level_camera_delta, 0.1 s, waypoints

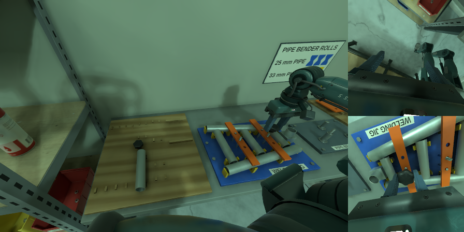R 392 380 381, 0 100 0, -99 0 -12, 39. L -454 315 -99, 0 100 0, 88 0 48, 110. Base. Head -24 40. Camera 490, 0 64 77, 100 0 0

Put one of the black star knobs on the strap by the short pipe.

R500504499500501500492 L500500500 B500500500
